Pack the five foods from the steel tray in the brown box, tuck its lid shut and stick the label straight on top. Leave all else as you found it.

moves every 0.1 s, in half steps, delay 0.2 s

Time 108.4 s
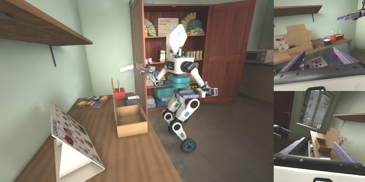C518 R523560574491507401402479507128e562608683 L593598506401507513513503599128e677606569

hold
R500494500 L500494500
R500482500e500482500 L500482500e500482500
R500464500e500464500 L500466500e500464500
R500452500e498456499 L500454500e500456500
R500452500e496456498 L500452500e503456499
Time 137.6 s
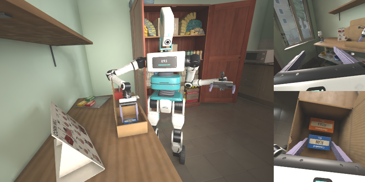C518 R480627451507593464402500481111e436552538 L649579460441507419419503559128e634588565

hold
hold
R498470504
R500440506
R499418508
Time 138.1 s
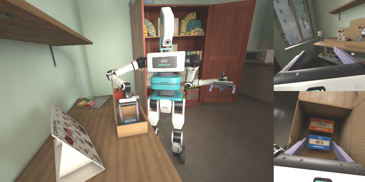C518 R480627452507593465402500481111e436552538 L649579460441507419419503559128e634588565

R499410513502502501500
R497412529506508500500
R495418548512514498503
R492428575516524498500
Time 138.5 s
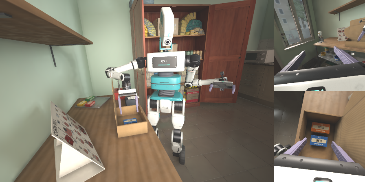C518 R479608454506593465402500483111e434546540 L649579460441507419419503559128e634588565

R491440598522534499504
R488454612525542502500
R484466617527544503500e494468534
R469476615524546504500
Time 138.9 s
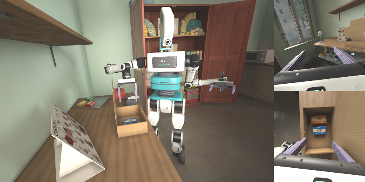C518 R478594469502597474400502500115e431538546 L649579461441507419419503559128e634588565

R453484613522548505503
R433494608517548505500
R418500602515548506500
R407506593510546506500
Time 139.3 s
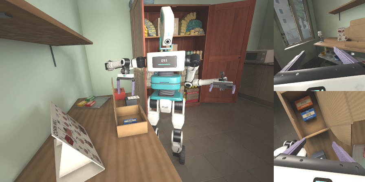C518 R471588494493599492406496534118e430532558 L649579460441507419419503559128e634587565

R397512580506544507503e532470611
R392516572503542508500e537476598
R390518567501540509500
R389520564499540508500
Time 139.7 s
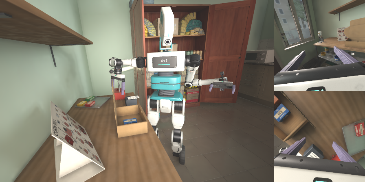C518 R447589517487599503427488567121e435525584 L649580461441507419419503559128e634587565

R388524561498540510503
R385526558496540514500
R385528556495540513500e519496527
R384530553492542514500
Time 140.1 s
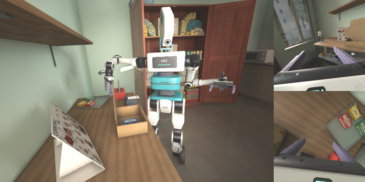C518 R422594531482598507452485587124e443519599 L649579461441507419419503559128e634587565

R384532549491544516503
R383534546490544518500
R385536543488542519500
R390536541486540518500
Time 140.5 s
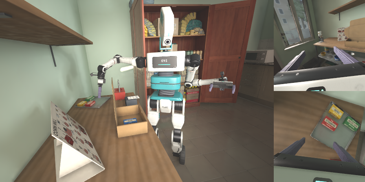C518 R396601543475597508485488598127e446518603 L649579461441507419419503559128e634587565

R401532534487536516500e487514484
R427524524490528513500e490514487
R453514513494518510500e491514490
R477506503e494508493
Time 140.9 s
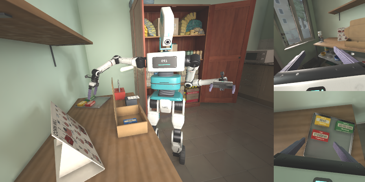C518 R373608552467594508515497599127e443520600 L648579460441507419419503559128e634587565

R493502497e499498497
hold
R501500498500500500500
R499504497
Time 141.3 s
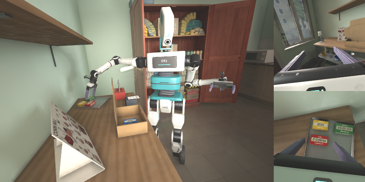C518 R369610554464593508521499598127e442521599 L649579460441507419419503559128e634587565

R496524498
R493544501
R490556504500498500500
R488560502500498500497
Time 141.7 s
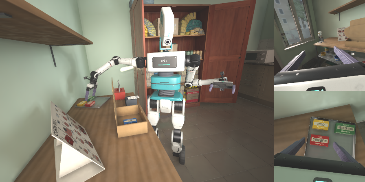C518 R368612553464593508521500598127e442521597 L649579461441507419419503559128e634587565

R488552502
R491540501
R496522500500498500497
hold
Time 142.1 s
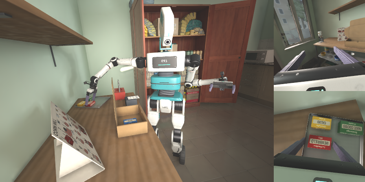C518 R366624554464593508520499598124e438524592 L649579460441507419419503559128e634587565

R502500501500500500497
hold
R500500500500500500497
hold
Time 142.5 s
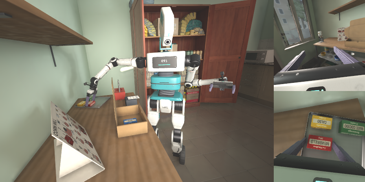C518 R365627554464593508520499598118e438524591 L649579460441507419419503559128e634587565

R500500500500500500497
hold
R500500500500500500497
hold
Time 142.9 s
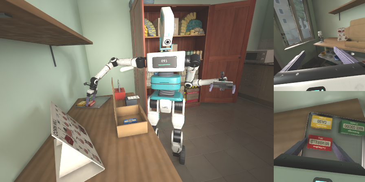C518 R365627554464593508520499598112e438524591 L649579460441507419419503559128e634587565

R501500498498500499497
hold
R498500499499500502497
hold
